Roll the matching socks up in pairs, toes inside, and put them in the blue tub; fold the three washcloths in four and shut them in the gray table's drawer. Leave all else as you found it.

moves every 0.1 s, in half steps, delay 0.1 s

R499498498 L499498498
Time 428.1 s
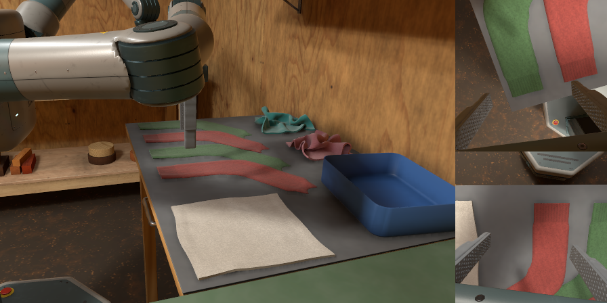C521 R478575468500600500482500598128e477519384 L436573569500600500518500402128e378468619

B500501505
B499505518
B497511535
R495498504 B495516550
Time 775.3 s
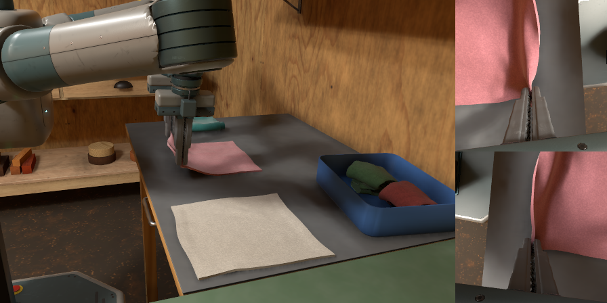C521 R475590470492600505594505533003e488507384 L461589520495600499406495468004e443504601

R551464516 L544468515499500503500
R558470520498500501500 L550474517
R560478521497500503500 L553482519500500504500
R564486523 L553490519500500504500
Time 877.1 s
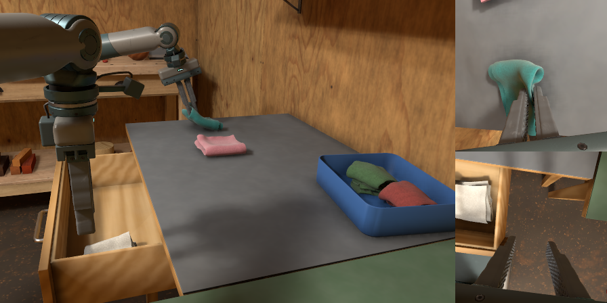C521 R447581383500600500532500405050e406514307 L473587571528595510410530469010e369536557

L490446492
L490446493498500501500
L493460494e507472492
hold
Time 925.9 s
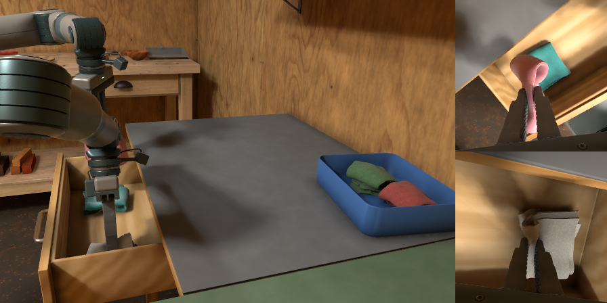C521 R439633436510595471531470410011e433531378 L417586502501599512484512402012e364520562

R496498506508500503506
R496498506511500504506
R496496506511500504500
R497494508511500504508
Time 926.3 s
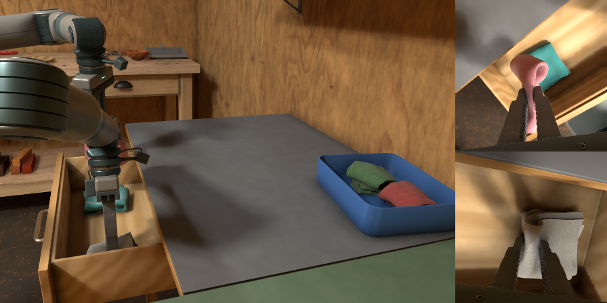C521 R438633437508597476531475408027e433532376 L417586502501599512484512402012e365520562

R494494511512500503500
R492494512513500505509
R493494514516500506500
R493492514519500507508
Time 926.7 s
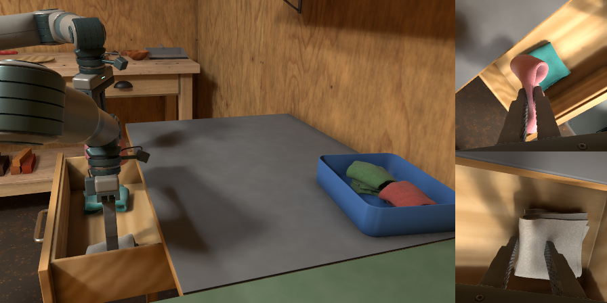C521 R438632439505598483532482407044e433532372 L417586502501599512484512402012e364520562

R493490514519500507500
R493486514518500505500
R496478511515500504500
R496470506512500503500
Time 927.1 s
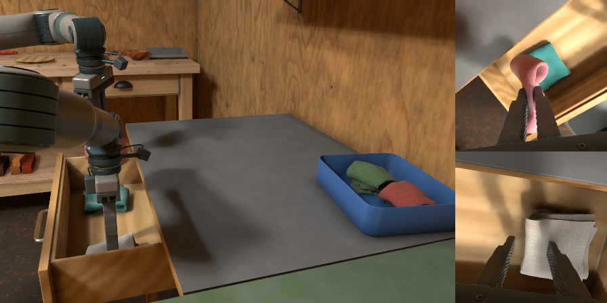C521 R437631441502600493532493406052e432533367 L417586502501599512484512402012e364520562

R498452501
R498442501505500502503e498466486
R497452499
hold
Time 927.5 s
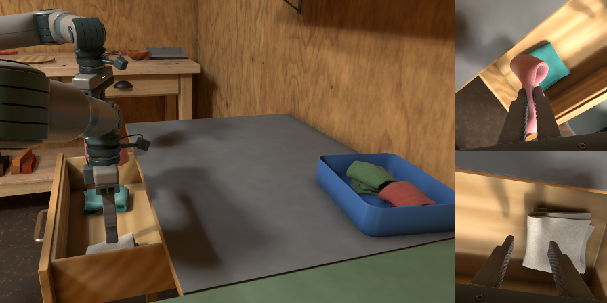C521 R437623442501600497532497405055e432528363 L417586502501599512484512402012e364520562

R497490499
hold
hold
hold
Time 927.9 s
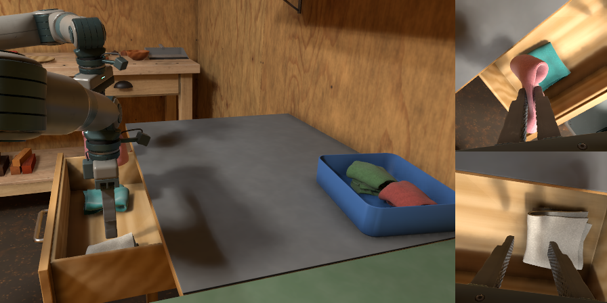C521 R437622442501600497532497405055e432527363 L417586502501599512484512402012e365520562

hold
R499460498 L499510483499494498500
R499424494 L501520469499490498500
R502396490502500499500 L501530455500488500500
R501394484503500501500 L502530453500488500500
R501404479 L501532455500486500500
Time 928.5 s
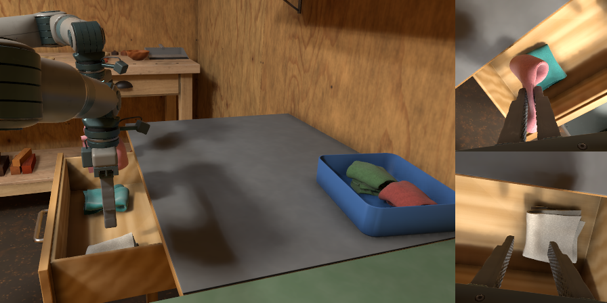C521 R437611441501600498532497405055e431520359 L417590497501599512489512401012e368522558

R503414474 L502530457499486498500
R505428463501500502500e486462460 L499528461499486498500
R507434448 L500526462499486498500
R509442430 L498526463500486500500
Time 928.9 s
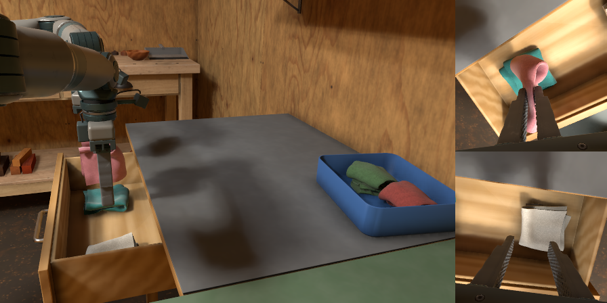C521 R438597436501600499532499405055e428513352 L418595490500599512496512401012e372525553

R511448415501500502500 L498524463500486500500
R516452402 L498524463500488500500
R517458395503500501500 L500522467500488500500
R517462393 L499522470500488500500
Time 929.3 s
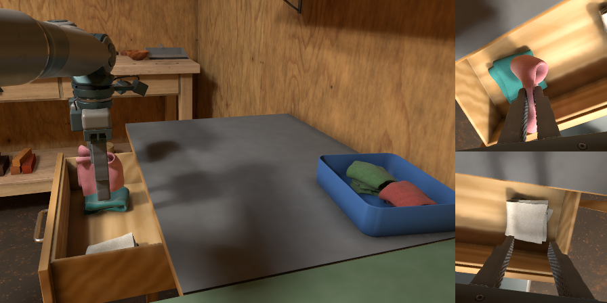C521 R440589422500600500532500405055e423511337 L418599484499599512503512401012e375528549

R517468395e458498409 L497524475500486500500
R515474400e459496422 L497524479
R514478407 L499524483499492498500
R511484414 L498524486
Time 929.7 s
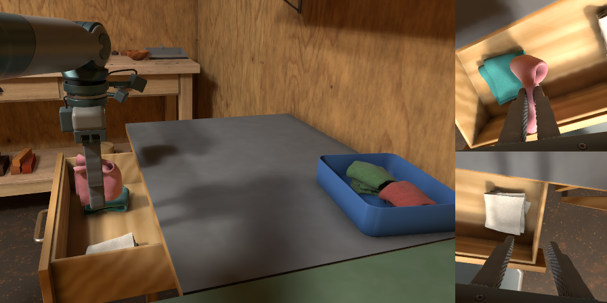C521 R444584405500600501532501405055e416511322 L418603480498599512509512401012e377531546

R511486414498500501497 L499526487499496498500
R509488414 L498526490
R509490421 L498524492500496500500
R504494443 L498516496500498500500
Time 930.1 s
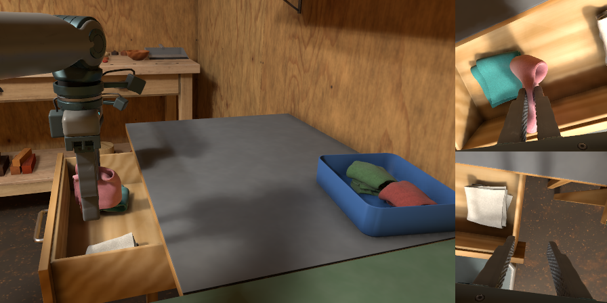C521 R446582391500600501532501405052e409513312 L418608478499599512511512401012e378534544

hold
hold
hold
hold
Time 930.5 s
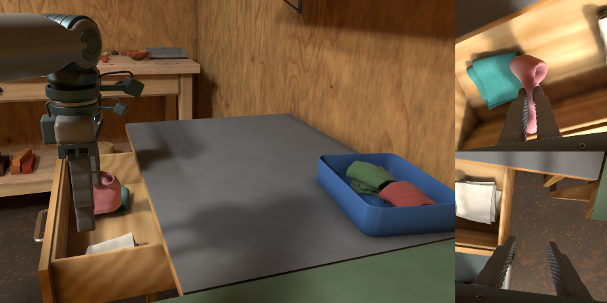C521 R446581385500600500532500405052e408513309 L418609478498599512512512401012e378535544

hold
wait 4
R497496503
hold
hold
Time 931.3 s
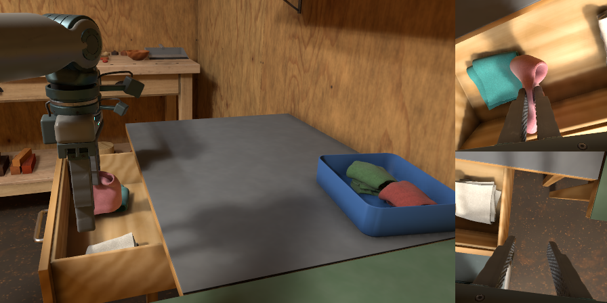C521 R446581385500600500532500405052e408513310 L418609477498599512512512401012e378535544

hold
hold
L504506494
L510512489
L517518483e513508476
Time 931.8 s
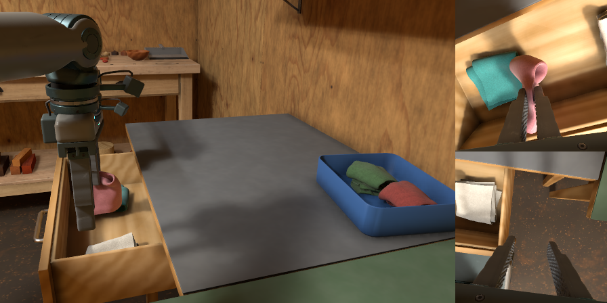C521 R446581386500600500532500405052e408513310 L418610477498599512512512401012e379535543

L520516482
L522512481
L521510479
L522508481
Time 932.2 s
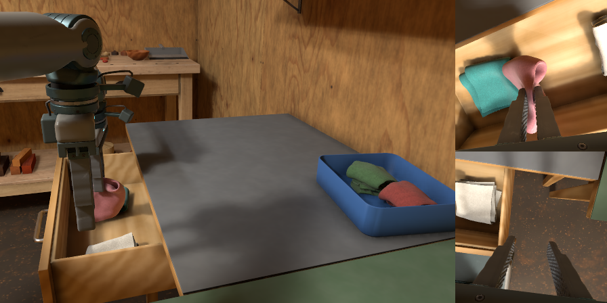C521 R446581385500600500532500405052e408513310 L422613473498599512512512401012e381536539

L523508478
L524508480
L524508480
L524508480
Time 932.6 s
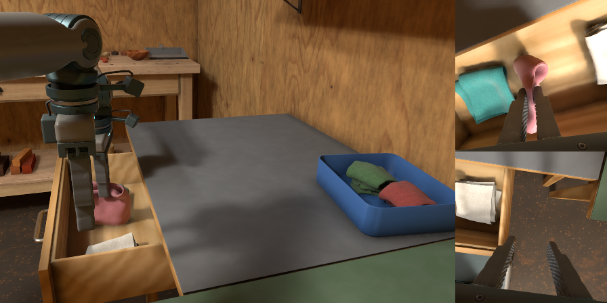C521 R446581385500600500532500405052e408513310 L426615470498599512512512401012e384537534

L523508478
L523510478
L523512478502500499500
L521514479
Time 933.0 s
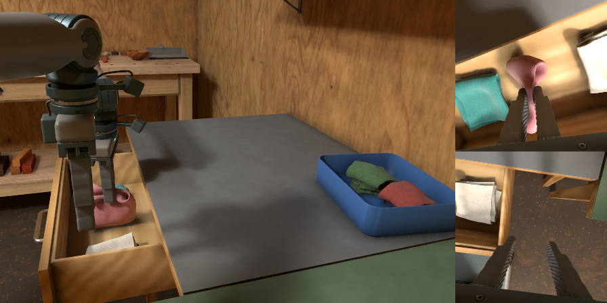C521 R446581385500600500532500405052e408513310 L431617466498599512512512401012e386539529

L521514479504498498500
L519514480504498498500
L519514480
L518514481504500498500
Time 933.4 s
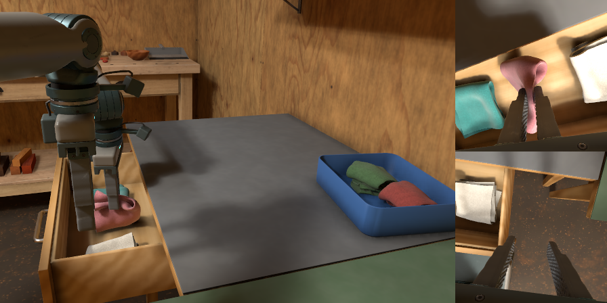C521 R446581385500600500532500405052e408513310 L434619463498599514512514402012e388540523

L518516481504500500500
L518516481504500500500
L518518481504498500500
L516520482504498500500
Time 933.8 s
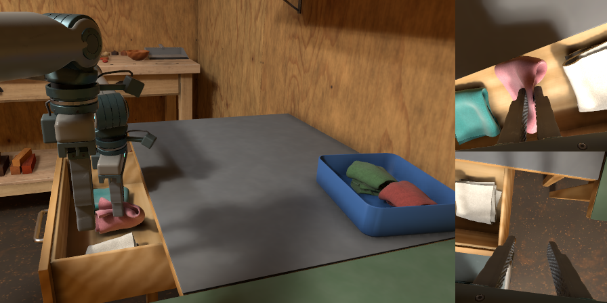C521 R446581385500600500532500405052e408513310 L437622460498599516512516402012e389542517

L514520483506496499500
L514520483506494499500
L512520483506494499500
L508514490
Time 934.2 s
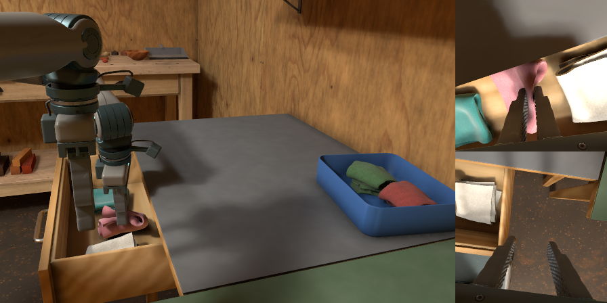C521 R446581385500600500532500405052e408513310 L440626456497598519514520403012e391544510

hold
hold
L498498501
hold
hold
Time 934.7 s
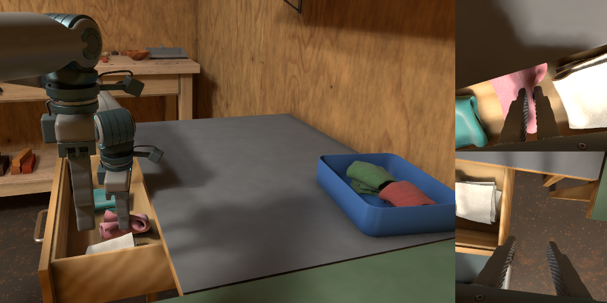C521 R446581386500600500532500405052e408513310 L441627456497598520515520403012e391545508

L498504496504496500500
L497510495507494501500
L497514493512492501500e508504455
L497516493512492501500
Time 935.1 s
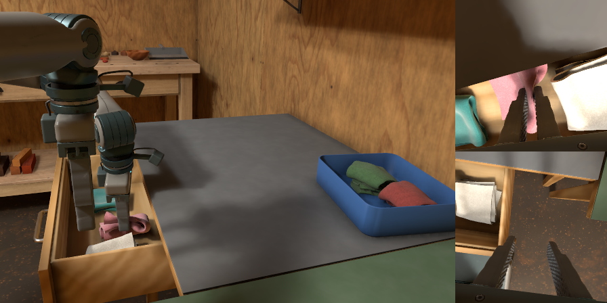C521 R446581385500600500532500405052e408513310 L441629455496597523517523404012e392546505

L496514495512490501500
L495516498510488502500
L491516500507486501500
L488516499507486501500
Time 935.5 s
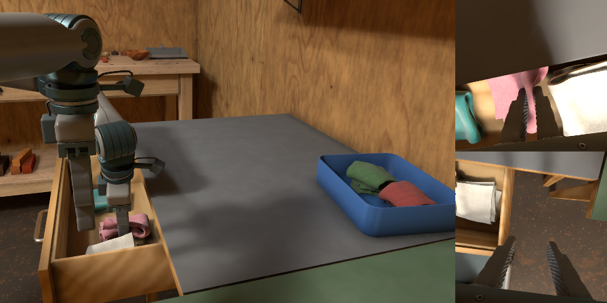C521 R446581385500600500532500405052e408513310 L440632454493596528523529407012e392547499

L489510501
hold
hold
hold
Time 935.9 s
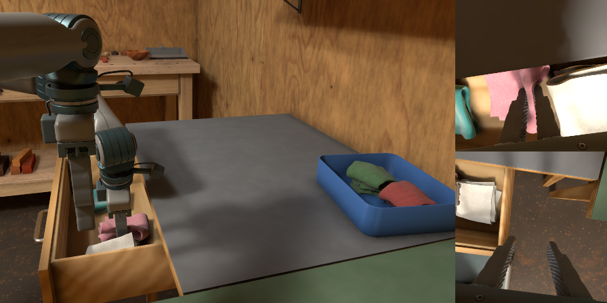C521 R446581385500600500532500405052e408513310 L439633454491595530526531409012e392548498

L498500501
L499500498497500499500
L498500496495500498500
L500500496492500497510
L499498494490500498505
L501496493490498498507
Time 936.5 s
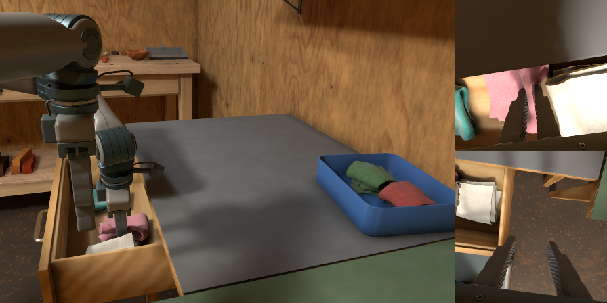C521 R446581385500600500532500405052e408513310 L439633453492596527526528408022e392548500

L498494492490500498500
L499494494489500496508
L498494496487500495500
L499492498485500496506
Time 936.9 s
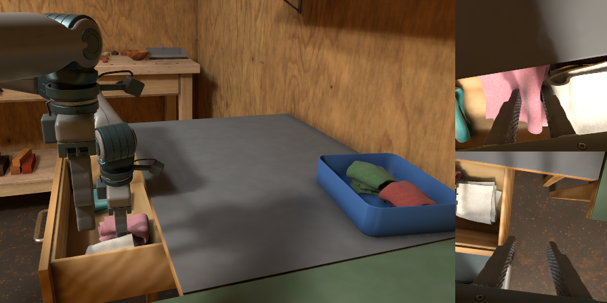C521 R446581385500600500532500405052e408513310 L440633452494597522526523406033e391549503

L500490496482500495500
L500486496480500494507
L498482496478500495500
L498476496480500494504
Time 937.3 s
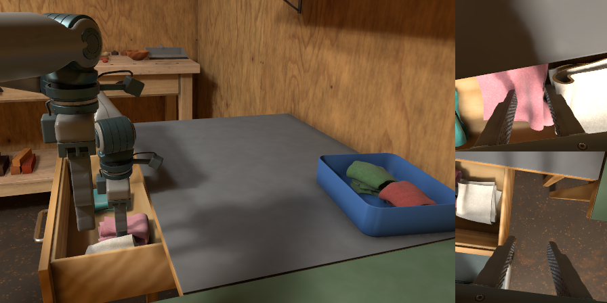C521 R446581385500600500532500405052e408513310 L440631451497599512527512405046e390549511

L497468497
L497456497492500497504e499476518
L497444497
L495446498497500499500
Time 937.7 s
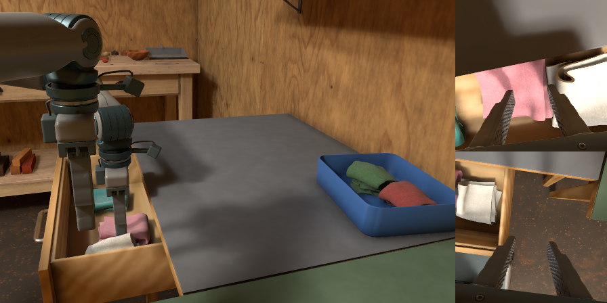C521 R446581386500600500532500405052e408513310 L440626451499600504527505404054e389546515

L496462500
hold
hold
hold
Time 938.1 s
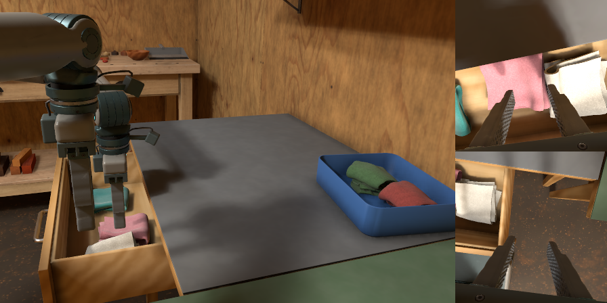C521 R446581385500600500532500405052e408513310 L440620451499600504527504404054e390543516

hold
L496460502497498499500
L493422503497498497500
L487398506497498495500
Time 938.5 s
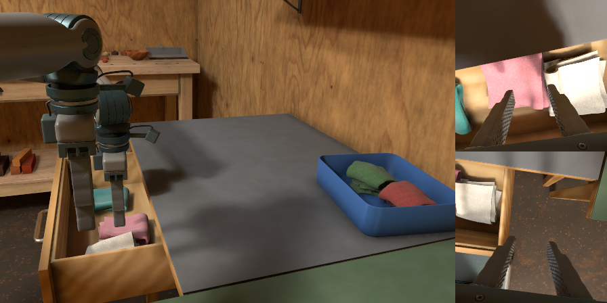C521 R446581385500600500532500405052e408513310 L439616451499600503528503404054e389541518

L479400507497498493500
L473418508498496492500e491452533
L464436508498496492500e492460530
L446452507502496490500e489468534
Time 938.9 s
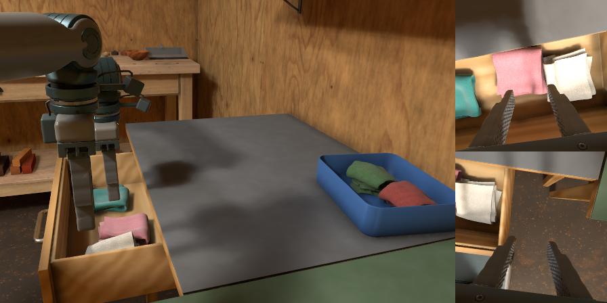C521 R446581385500600500532500405052e408513310 L436601452504600501530500404054e388533523

L426462506504498489500e487472535
L406470506504496489500e484474541
L394476505503496488500
L392484504503496488500
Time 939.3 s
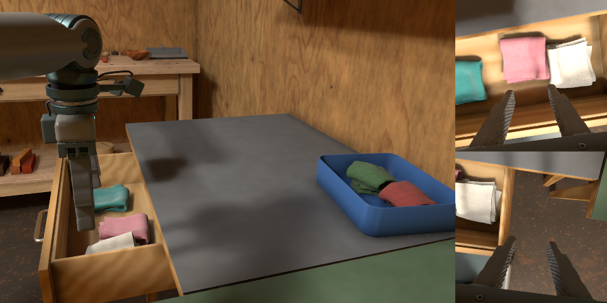C521 R446582385500600500532500405052e408514310 L423596452511599503531500405054e385528530

L393488501504498489500
L396496500504498489500
L401502500505500491500
L402510499504500489500
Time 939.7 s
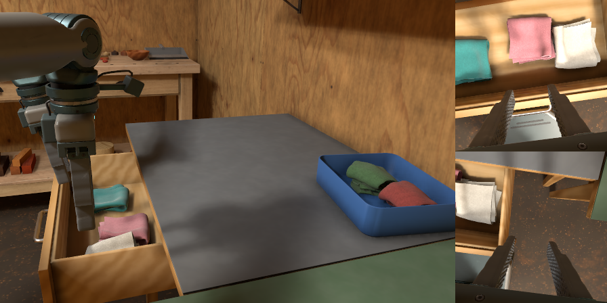C521 R446581385500600500532500405052e408514310 L406595452518598506533499405054e384526533

L404516498504500489500
L403522496504500489500
L409524494505500491500
L432518496504500494500
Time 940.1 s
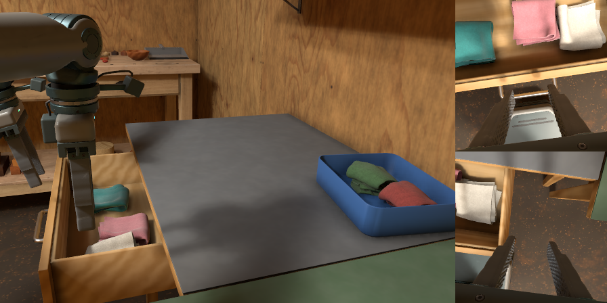C521 R446581385500600500532500405052e408514310 L391598452525597508532500405054e385527530

hold
hold
hold
hold
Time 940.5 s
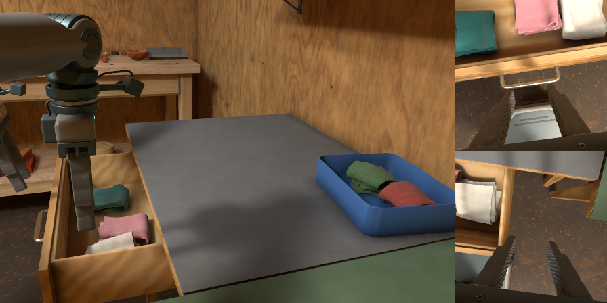C521 R446581386500600500532500405052e408514310 L386600452526596509532500405054e386528528

L498500501
Re502492499 L493514499
L482542499501500497500
L475566498502500495500
L471580498501500493500
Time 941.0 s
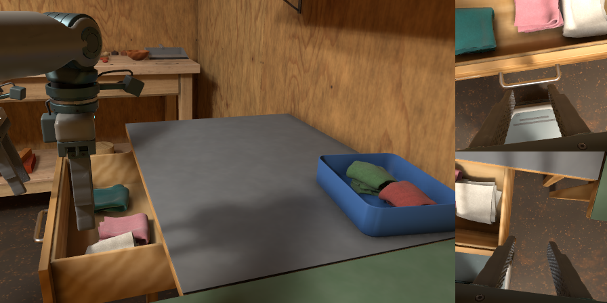C521 R446581385500600500532500405052e408513310 L385605451527596509532500405054e387531526

L475580498501500493500
L480576500501500493500
L486570502501500493500
L490566502502500495500
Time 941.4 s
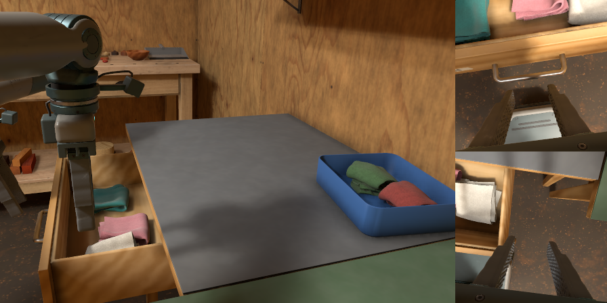C521 R446581385500600500532500405052e408513310 L381618451530595510533500405054e387542524

L496562502e496544495
L501558502501500497500e495538498
L503554503e494534505
L509550505e492532506
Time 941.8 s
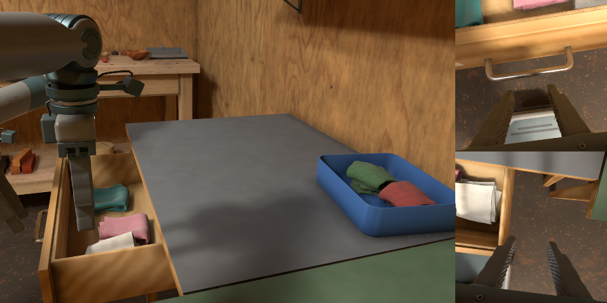C521 R446581385500600500532500405052e408513310 L381628451532594511533500405054e387549523

L509540505e493524508
L506524504
hold
L498502501
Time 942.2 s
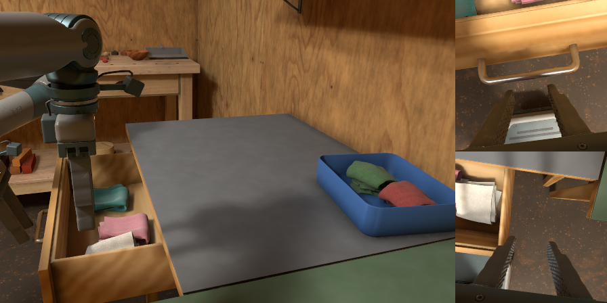C521 R446581385500600500532500405052e408513310 L383633452532594511533500405054e386552523

hold
hold
L505498502
L513498505
L519498509
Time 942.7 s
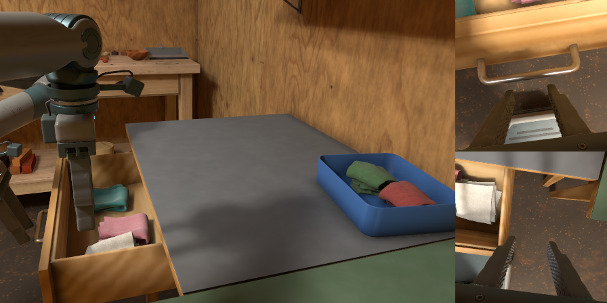C521 R446581385500600500532500405052e408513310 L384633452532594511533500405054e386552524

L523498511
L526498512
L528498513501500497500
L532500512
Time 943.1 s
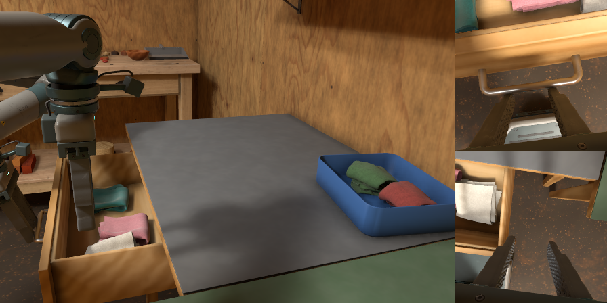C521 R446581385500600500532500405052e408513310 L387633454532594511533500405054e385551526

L537500514502500495500
L542498516501500493500
L545498517503500492500e499484512
L550498518503502492500e499480512
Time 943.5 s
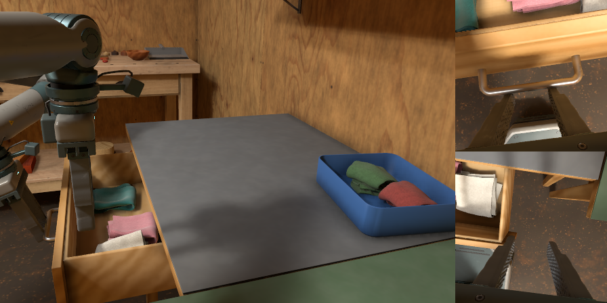C521 R446581385500600500532500405052e408513310 L394634456534593512533500406054e384550528

L553498519503502492500
L558498521502502490500
L561498522502500490500
L564498523504500489500
